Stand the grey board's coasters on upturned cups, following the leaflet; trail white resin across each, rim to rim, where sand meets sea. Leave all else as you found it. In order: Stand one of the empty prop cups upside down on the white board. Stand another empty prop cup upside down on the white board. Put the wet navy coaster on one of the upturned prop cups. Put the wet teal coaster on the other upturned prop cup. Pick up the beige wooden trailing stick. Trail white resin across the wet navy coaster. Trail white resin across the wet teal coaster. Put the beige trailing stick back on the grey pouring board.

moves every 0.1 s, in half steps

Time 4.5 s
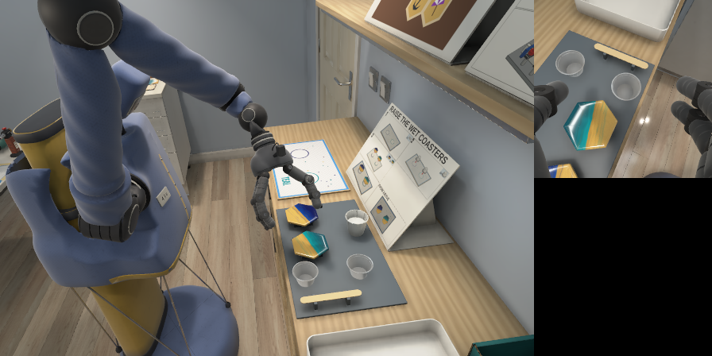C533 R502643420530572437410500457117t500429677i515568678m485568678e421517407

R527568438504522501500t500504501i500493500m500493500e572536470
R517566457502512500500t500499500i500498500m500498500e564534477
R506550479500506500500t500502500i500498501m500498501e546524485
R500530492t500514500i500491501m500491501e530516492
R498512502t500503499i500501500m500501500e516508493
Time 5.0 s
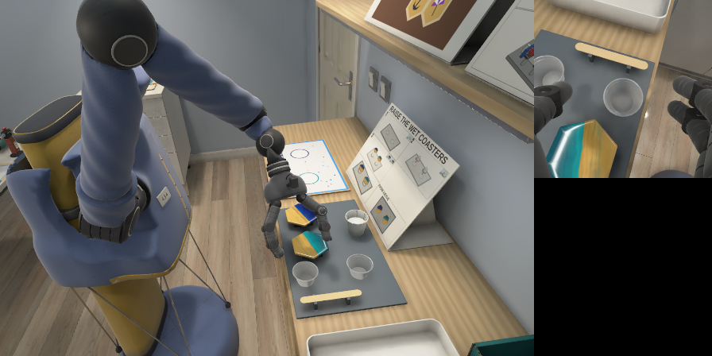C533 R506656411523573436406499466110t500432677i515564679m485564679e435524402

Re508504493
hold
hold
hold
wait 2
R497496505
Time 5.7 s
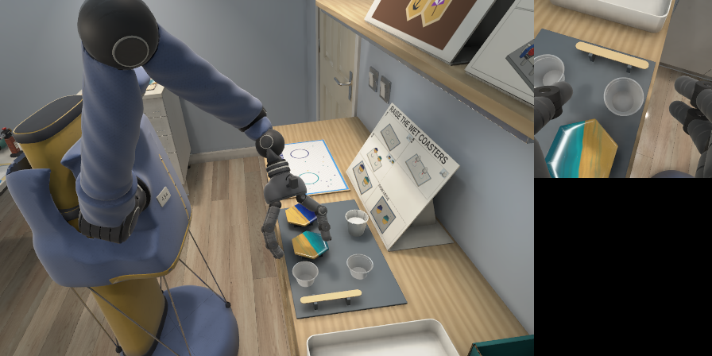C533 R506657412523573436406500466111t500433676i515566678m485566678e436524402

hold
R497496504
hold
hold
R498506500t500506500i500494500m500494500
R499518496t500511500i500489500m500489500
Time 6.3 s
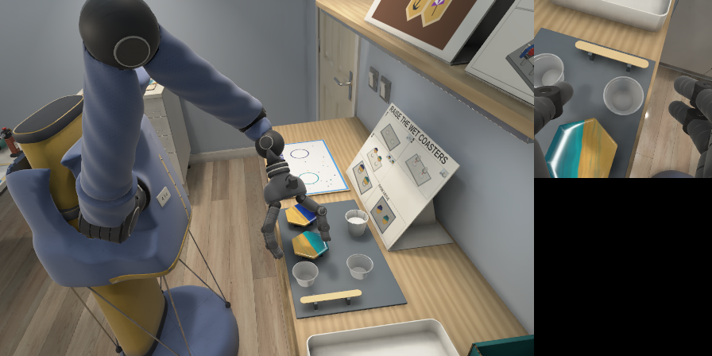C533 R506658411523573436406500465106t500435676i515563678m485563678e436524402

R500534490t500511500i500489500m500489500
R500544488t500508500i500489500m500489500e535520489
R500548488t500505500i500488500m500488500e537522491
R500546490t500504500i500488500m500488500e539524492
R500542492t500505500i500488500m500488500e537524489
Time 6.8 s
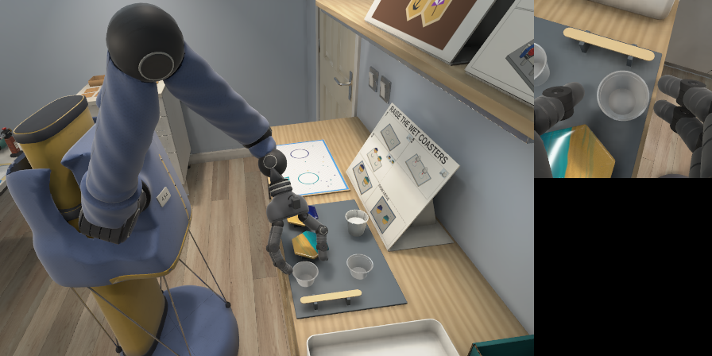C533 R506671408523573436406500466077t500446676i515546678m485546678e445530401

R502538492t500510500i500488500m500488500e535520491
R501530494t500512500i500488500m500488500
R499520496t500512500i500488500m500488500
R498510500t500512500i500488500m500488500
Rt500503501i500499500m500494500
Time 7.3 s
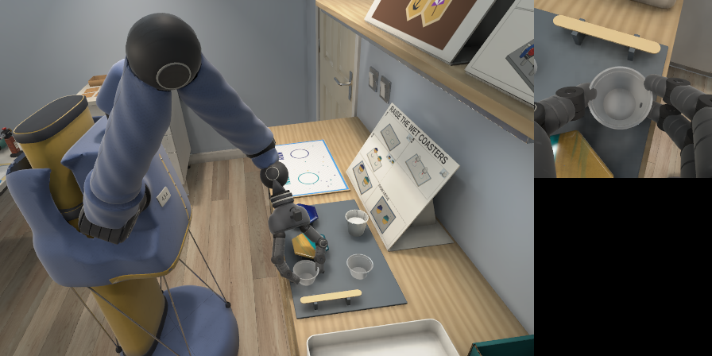C533 R507678406523573436406500466048t500460677i515531679m485530679e452534401

Rt500501500i500498499m500499499
Rt500503499i500496499m500498499
Rt500507498i500494498m500495498
Rt500509498i500493498m500494498
hold
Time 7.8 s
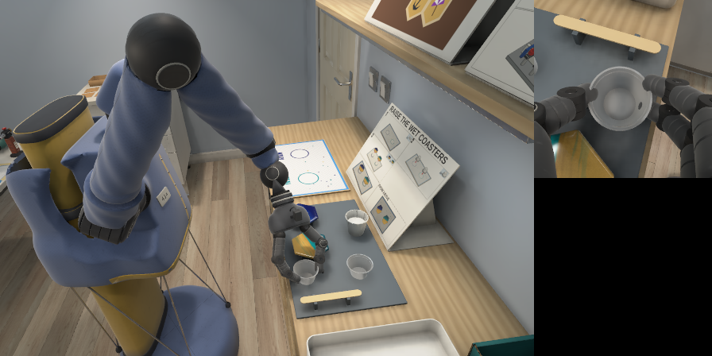C533 R507677406523573436406500465046t500461676i515530678m485529678e452534401

Rm500494499
Ri500494499
hold
hold
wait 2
R498484502
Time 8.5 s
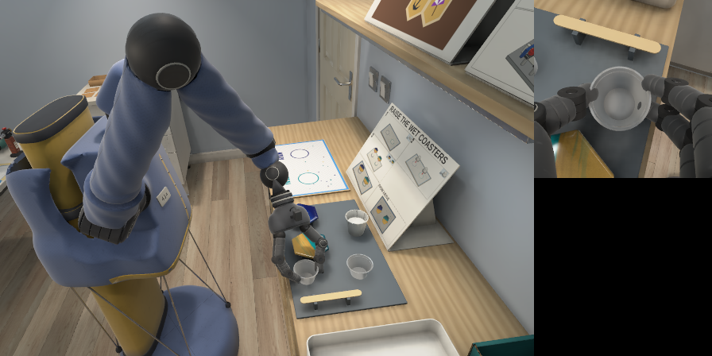C533 R507677406523573436406500465045t500461676i515529678m485528678e452534401

R499468504
R500446512502498502500
R503430523502496509500e452472496
R509430553502490519500e463472519
R517440583504484529500e488480540
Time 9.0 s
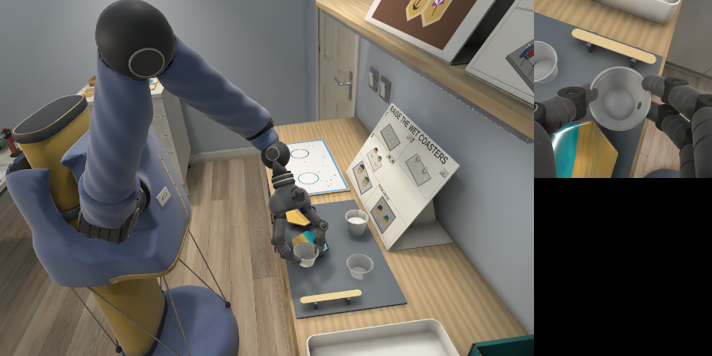C533 R508664412521576438408494461045t500461676i515529678m485528678e442527401

R522450603505480536500e505488554
R523458607507480536500e516494561
R520466610508478539500e523498564
R515472613510478539500e529502567
R511480615513476537500e531506566
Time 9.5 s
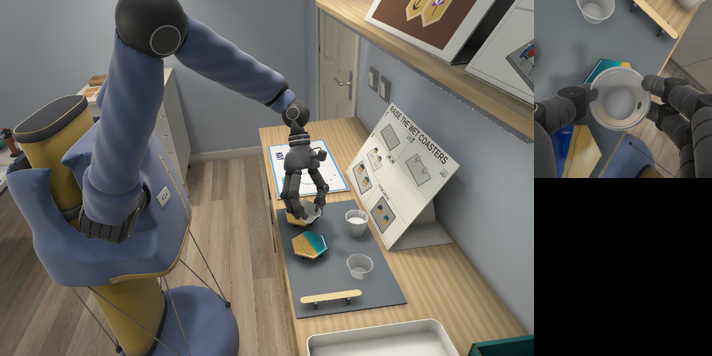C533 R513653441504584446425467443045t500461676i515529678m485528678e445525420

R509486616515476536500e533510566
R507490616515476534500e535514569
R506494618515476534500e536520571
R502498617517474534500e538522571
R500500618519474535500e536524571
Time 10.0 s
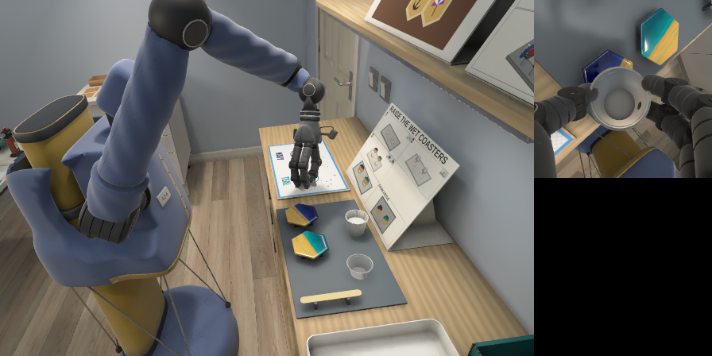C533 R515651471488589456451456425045t500461676i515529678m485528678e453528440

R498502616522474533500e535526567
R494508615524474534500e536530563
R492510617526474532500e536534561
R492514615526474530500
R491522614528474530500
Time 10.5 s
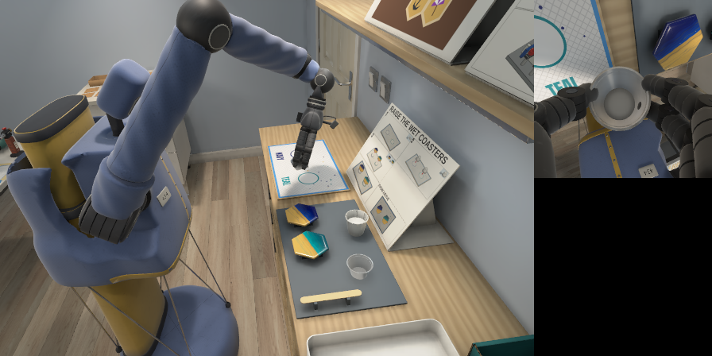C533 R514653503470590469486463408045t500461676i515529678m485528678e461535459

R489530612529474528500
R489538610529474526500
R488542606532476525500
R488548596530478523500
R490550576525482517500
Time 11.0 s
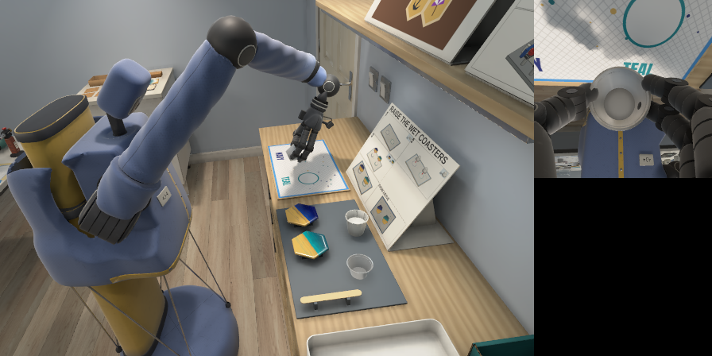C533 R511662533453586482516489402045t500461676i515529678m485528678e474549469

R492554547516490511500
R496554520509498504500
R497542504
R498526498
R498510500
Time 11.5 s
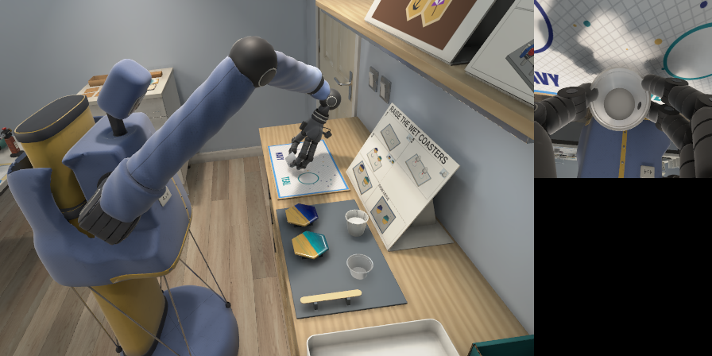C533 R511675542448584488523500403045t500461676i515529678m485528678e484559467

hold
R498500502
hold
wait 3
R498498500
hold
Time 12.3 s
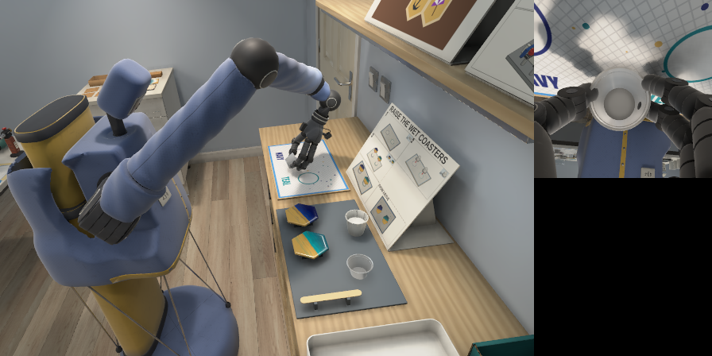C533 R511676542448585488523500403045t500461676i515529678m485528678e484559466

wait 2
Rt500504499i500498499m500498499
R496498499t500501500i500499500m500499500
R494496499502500490500t500498500i500502500m500502500
R494496501504500478500t500497500i500503500m500503500
R492494498507500467500t500496500i500504500m500504500e507492428
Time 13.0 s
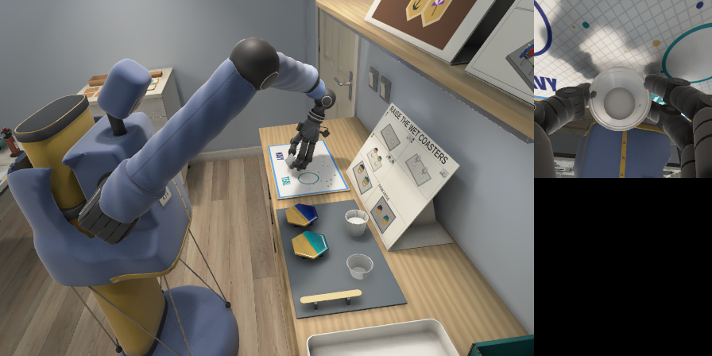C533 R510676541458590490523500403050t500459676i515532678m485531678e485558460

R488494498511500457500t500492500i500511500m500512500
R488492500512500451500t500486500i500518500m500519500
R487492501513502449500t500490500
R487494501513502449500t500496500
R487494501513500449500
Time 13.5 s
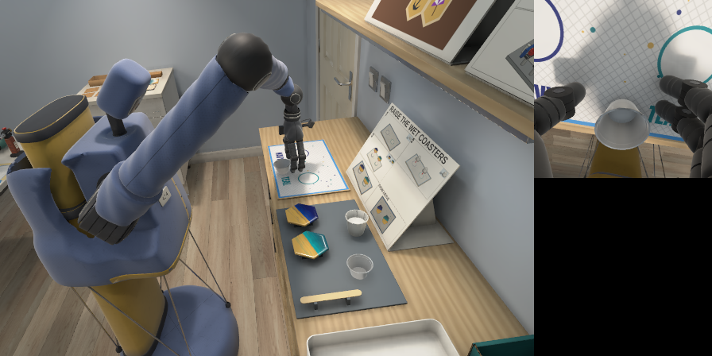C533 R509676541502600500523500403080t500447676i515549678m485549678e481551441

R487496501512500451500m500502500
R488498500512500451500e466464489
R486500499513500449500
R485500501513500449500
R487502501512500451500
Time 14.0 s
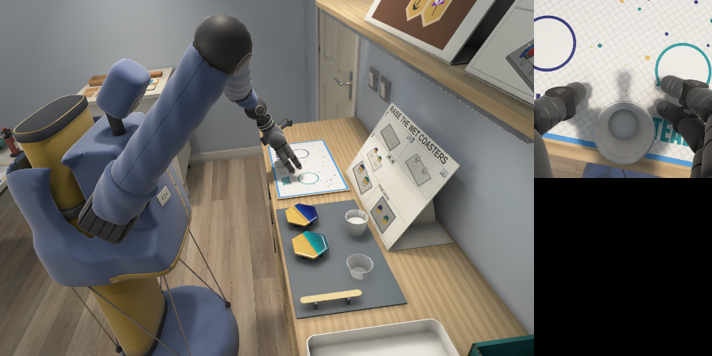C533 R507675541547587512524500403080t500448677i515550678m485550678e471542440

R488504500510502451500
R488504500511502449500e458472595
R490504500510500451500e454478615
R489504502508500461500
R494504501506500473500
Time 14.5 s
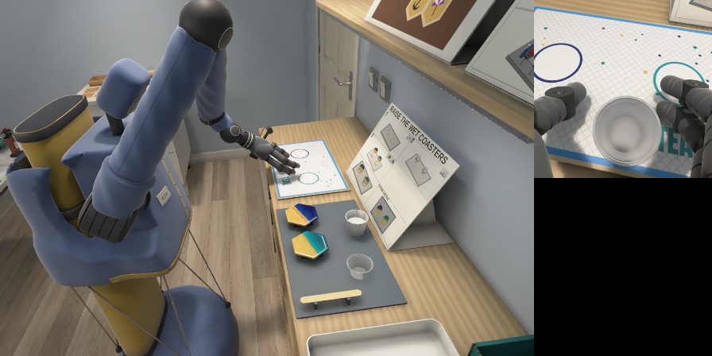C533 R505676541577560519524501403080t500448677i515550678m485550678e460535464

R498502500503500486500
hold
R498498500
hold
R496498501
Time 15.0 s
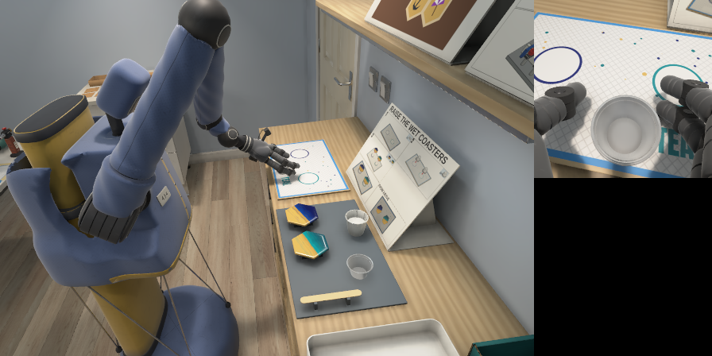C533 R505676541580557520524500403080t500448677i515550678m485550678e458535470

R493498496497500504500
R486500491496500507500
R474502488497500516500
R467502491496500520500
R471500492494500517500
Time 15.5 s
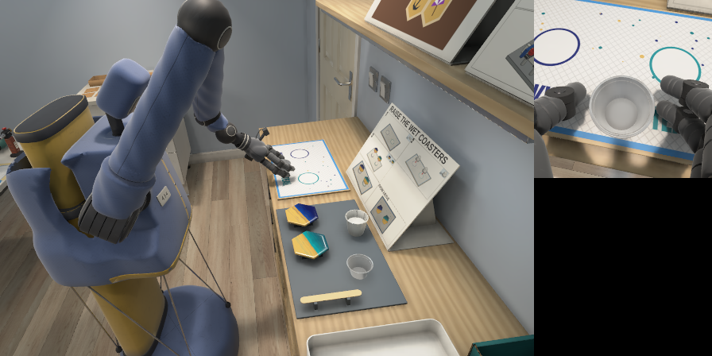C533 R499677538572567518524500403080t500448677i515550678m485550678e460535462

R476502497495500515500
R486500499e504500478
Re500500490
hold
hold
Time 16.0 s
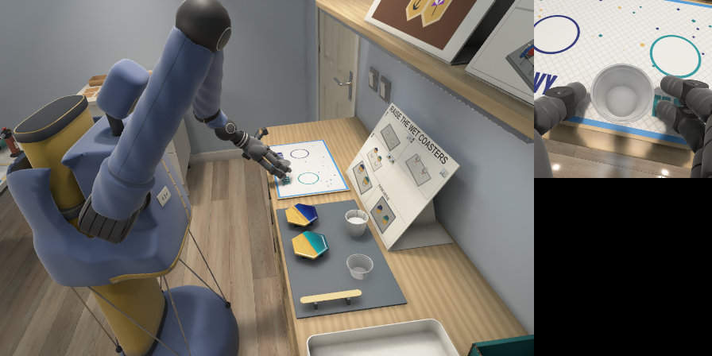C533 R497677537569571516523500403080t500448677i515550678m485550678e460534457

Rt500504500i500496500m500496500
Rt500512500i500488500m500488500
Rt500512500i500488500m500488500
Rt500512500i500488500m500488500
Rt500512500i500488500m500488500
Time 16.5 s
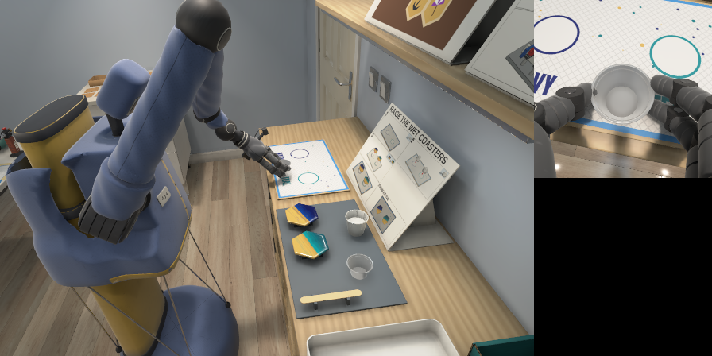C533 R497677537569571516523500403055t500461677i515538678m485538678e460534457

Rt500512500i500488500m500488500
Rt500501500i500499500m500501500
Rt500503498i500496498m500501499
Rt500506498i500494498m500499499
Rt500507498i500493498m500496499
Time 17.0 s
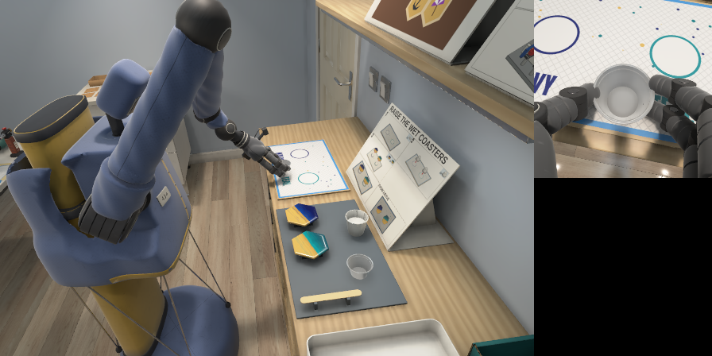C533 R497677537569571516523500403049t500463676i515537678m485533678e460534457

Rt500508498i500491498m500495499
hold
hold
R505488503498500510500
R511478506495500523500
R517478506492500537500
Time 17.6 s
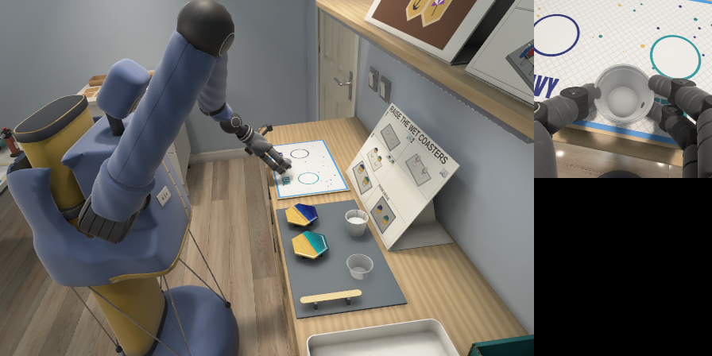C533 R498675538563576515523500403048t500464676i515537678m485532677e462535449

R519482506488500547500e540526416
R519484508487500552500e539530439
R518488510487500552500e543536462
R518492510487498552500e544542483
R519494508487498552500e545544501
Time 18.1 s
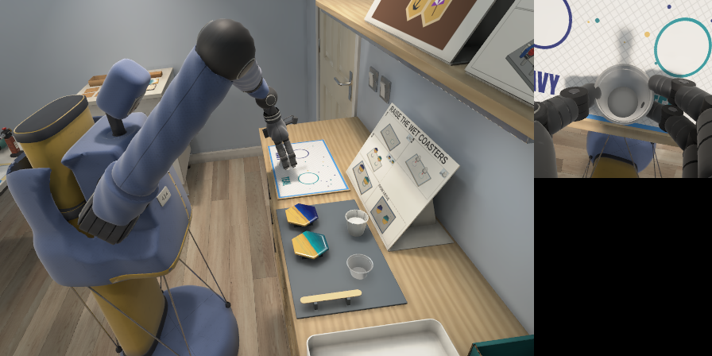C533 R502672539521598505524499403048t500464676i515537678m485532677e473543436

R521498508487500552500e545544522
R523502509487500552500e544544542
R522506511487500552500e540542561
R522510511487500551500
R522510511487500551500
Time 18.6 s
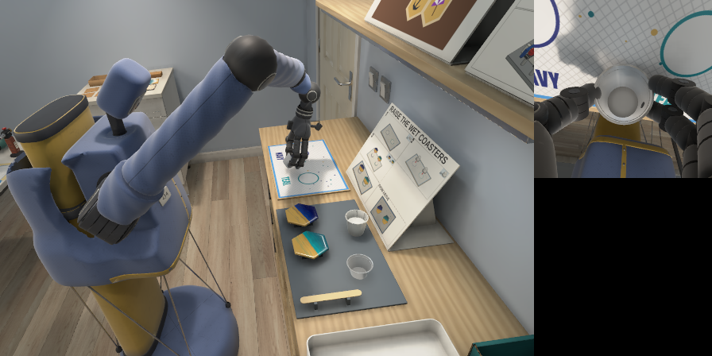C533 R508674541467594492524500403047t500464676i515537678m485532677e483554448

R520512510488500547500
R511514508491500533500
R503516505494500519500
R500510500
R498502500498500502500
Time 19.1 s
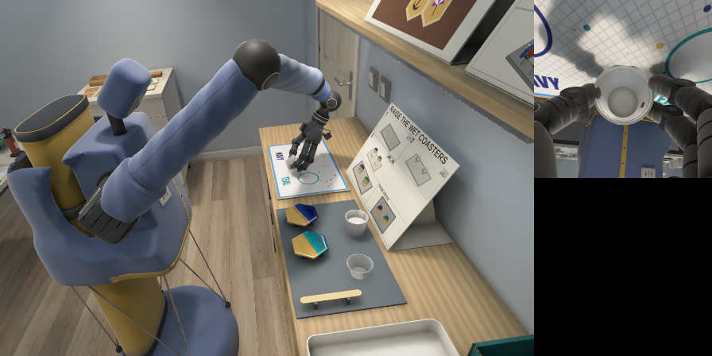C533 R511676542447584488523500403047t500464676i515537678m485532677e485561466

hold
hold
Rt500505499i500494499m500497499
R498498500t500502500i500498500m500499500
R498496500t500499500i500501500m500501500
Rt500498500i500502500m500503500
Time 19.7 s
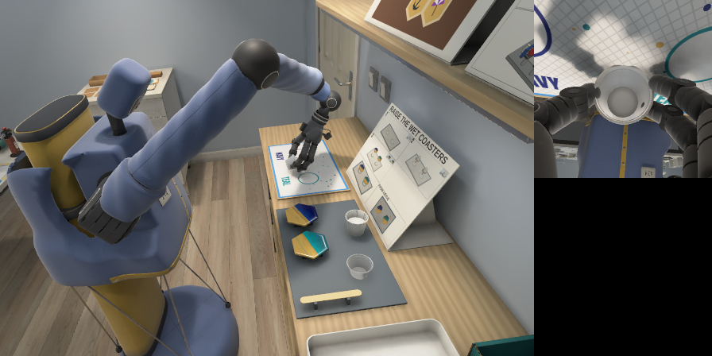C533 R510676542447584487523500403049t500463676i515537678m485532677e485560467

Rt500497500i500503500m500504500
R498500502500500498500t500496500i500504500m500505500
R496500501502500490500t500488500i500512500m500514500
R494498499504500480500t500487500m500514500
R491494496507500467500i500508500
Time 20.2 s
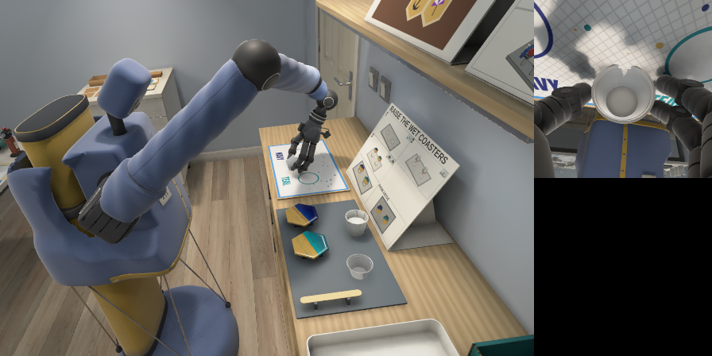C533 R510677542454588489523500403071t500453676i515547678m485544678e486560461

R488492498511500455500m500506500
R486492497513500449500
R486492499513502449500
R487494501512502451500
R487496501512500451500
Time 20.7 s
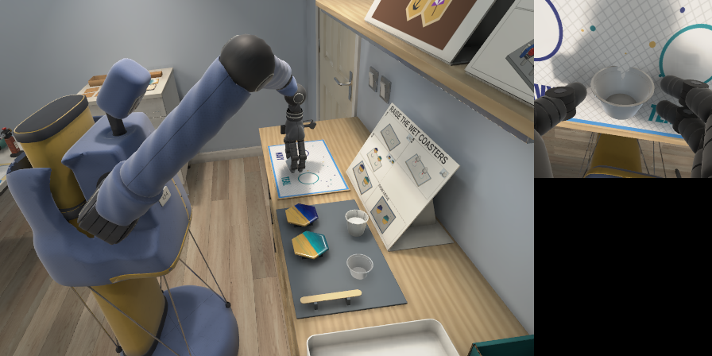C533 R509676541497600499523499403079t500448676i515550678m485550678e481552441

R488498500512500451500
R488498500513500449500
R486498499513500449500e462464506
R486500499511502449500
R486504499511502449500
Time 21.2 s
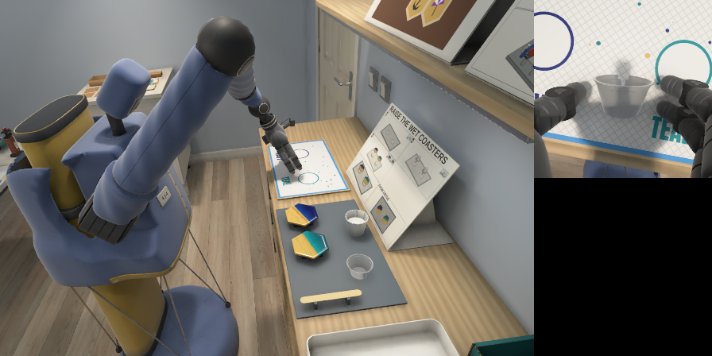C533 R507676541543590510522500403079t500448676i515550678m485550678e471542441

R488504500511500449500
R490504500512500451500
R488506500512502453500e456482613
R490504500508500461500
R492502500504500470500
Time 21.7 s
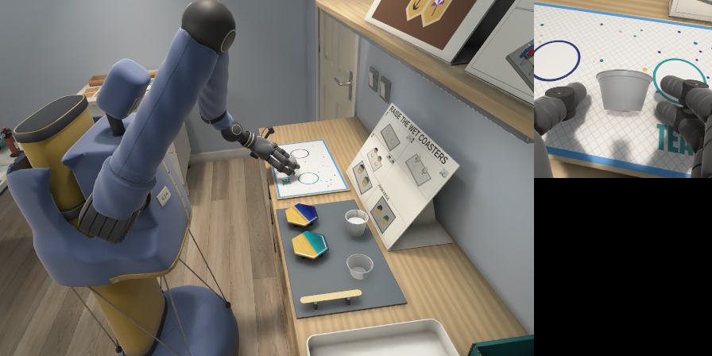C533 R505676541574565517522501403080t500448676i515550678m485550678e461536464

hold
hold
R500498500500500498500
hold
hold
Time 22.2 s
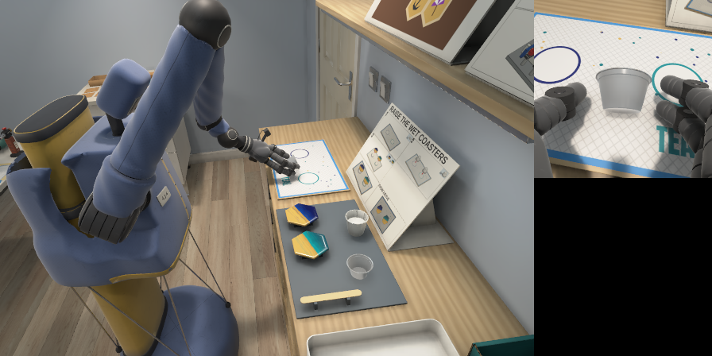C533 R505676540580557519523500403080t500448676i515550678m485550678e458536471

R500504502500502500500t500504500i500496500m500496500
R502508502t500512500i500488500m500488500
R502506502498502500500t500512500i500488500
Rt500512500i500488500m500488500
Rt500512500i500488500m500489500
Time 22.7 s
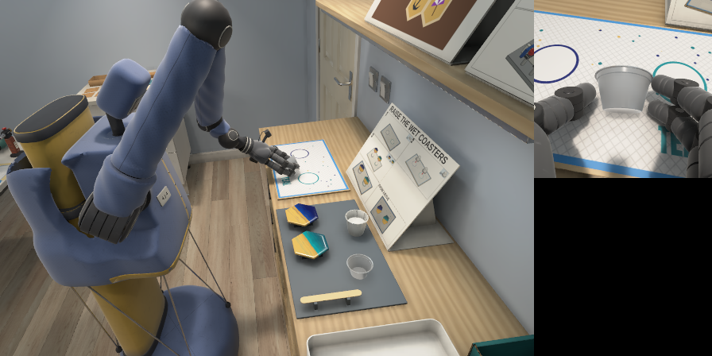C533 R506678541580557517521500402057t500460676i515539678m485539678e459537474

Rt500512500i500488500m500489500
Rt500512500i500488500m500489500
Rt500501499i500498499m500501500
Rt500504498i500497498m500500499
Rt500507498i500495498m500497499
Rt500509498i500493498m500495499
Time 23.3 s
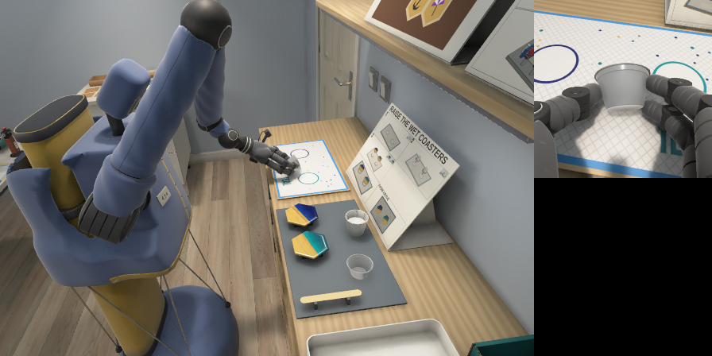C533 R506678541580557517521500402044t500466676i515533678m485532678e459537474

Rt500508498
Rt500508498i500492498m500494499
hold
hold
R499486504508504502500
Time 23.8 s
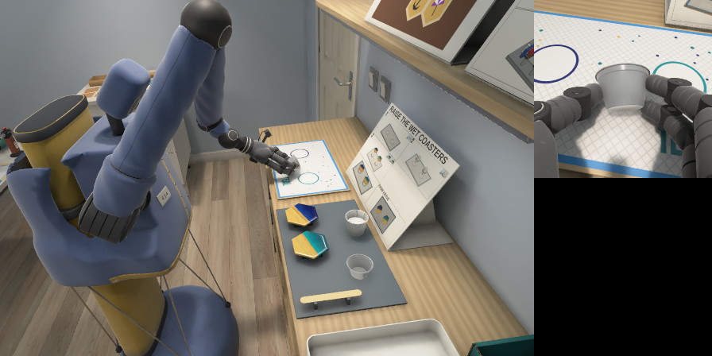C533 R506677541580557517521500402042t500467676i515533678m485531678e459537474

R500476508520512504500
R503472515537522510500e506494462
R506472522552532517500e516500454
R509474526565540522500e527506450
R510478529575546524500e532514454
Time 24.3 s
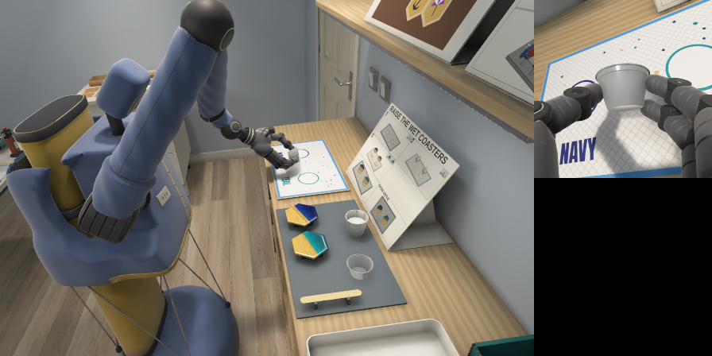C533 R508670546578559522490546412042t500467676i515533678m485531678e461536464

R510484531576548526500e536520456
R510486533576548528500e537524459
R510490531576548528500e540528463
R510494531575550530500e542532466
R510496533573550532500e543536468
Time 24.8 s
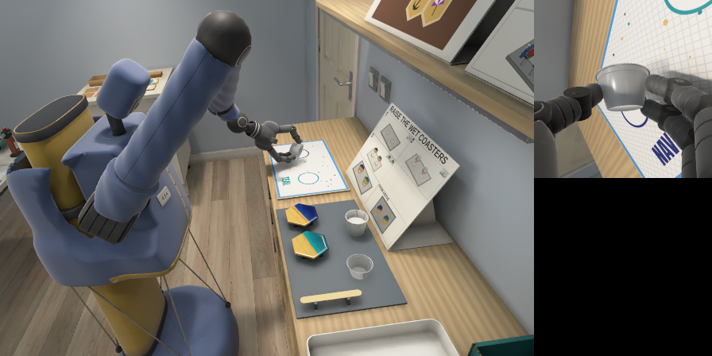C533 R511668555574561529443579480042t500467676i515533678m485531678e470542454

R510500533573550533500e545538471
R510502531573550533500e547542471
R510506531572550535500e548546473
R510512533570550537500e550552478
R512514533568550537500e551556480
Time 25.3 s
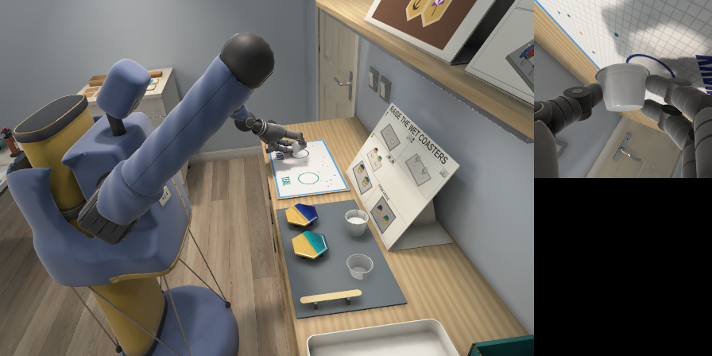C533 R514671563569562537431542558042t500467676i515533678m485531678e482553448

R510516531566548538500e549560480
R508518528560544535500e547558481
R505520524547534528500e539550488
R503520517533524519500
R500518508520514512500
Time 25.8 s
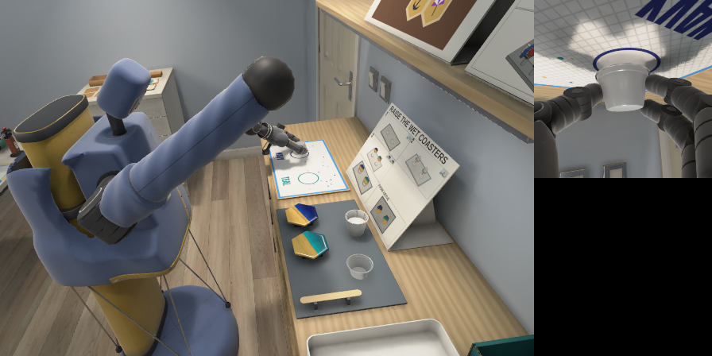C533 R516676569566562543451492587042t500467676i515532678m485531678e492566446

R497518504511508506500
R498508502
R498502502502500500500
hold
hold
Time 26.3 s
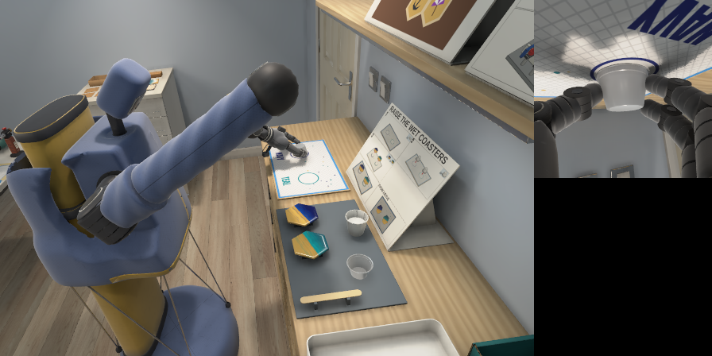C533 R516678569565562544453487588042t500467676i515532678m485531678e494569445

R494496501
R490494500
R488496500
R488500500
R492502500
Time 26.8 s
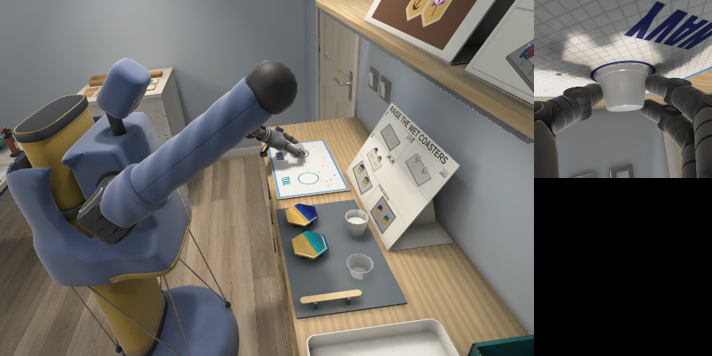C533 R514678569565562544453487587042t500467676i515532678m485531678e494568446

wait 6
R497498504
hold
hold
hold
Rt500504499i500497499m500497499
R498496502t500501500i500499500m500499500
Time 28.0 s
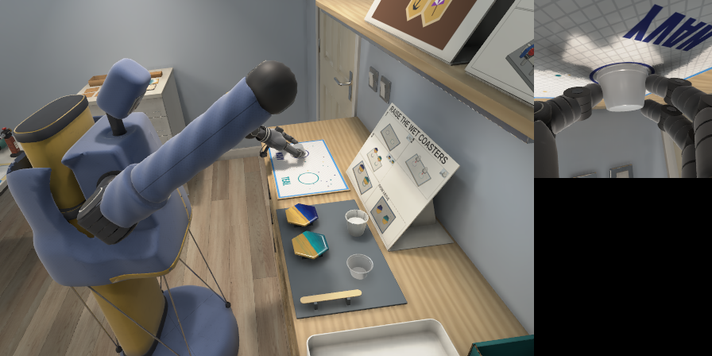C533 R514678569565562544453487587042t500467676i515533678m485531678e494568446

Rt500498500i500502500m500502500
R498496502t500497500i500503500m500503500
R496488501t500496500i500504500m500504500
R492474498t500492500i500508500m500508500
R488450491498500500500t500485500i500515500m500516500e478468477
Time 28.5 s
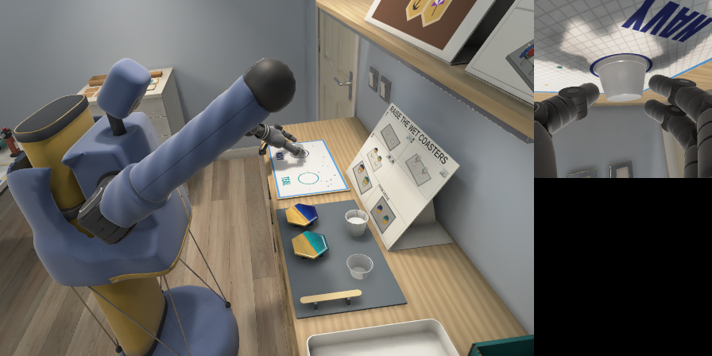C533 R513674568565562544453488587055t500461677i515539678m485537678e493566445

R487432483494498499500t500478500i500522500m500522500e468456465
R497438456483492494500t500476500i500524500m500525500e469458444
R512452431469484490500i500516500e470464428
R529470410458480485500e473472423
R535484399450476484500e474480427
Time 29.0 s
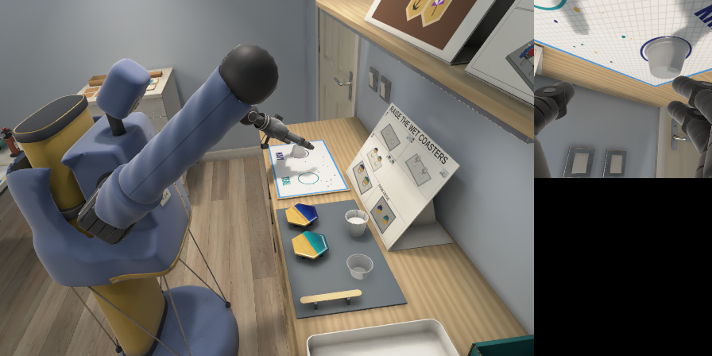C533 R515662553566565537444510582106t500435677i515563678m485564678e483555429

R536490397448474483500m500501500e474482427
R534490395450476486500e472484429
R533490392449476487500e472486429
R531490392449476491500e471490431
R528490394451476492500e471492431
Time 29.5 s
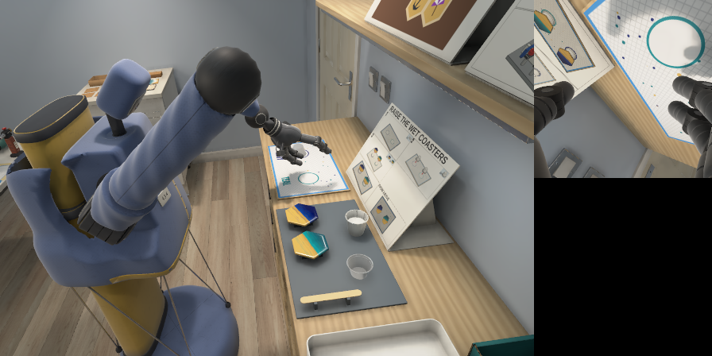C533 R525659523567571521431551551107t500434677i515564678m485565678e475550409

R529490392450474494500e471494433
R526490393452476496500e470494437
R523490390452476496500e468496438
R521490390452474496500e466498438
R519490390451474498500e466500438
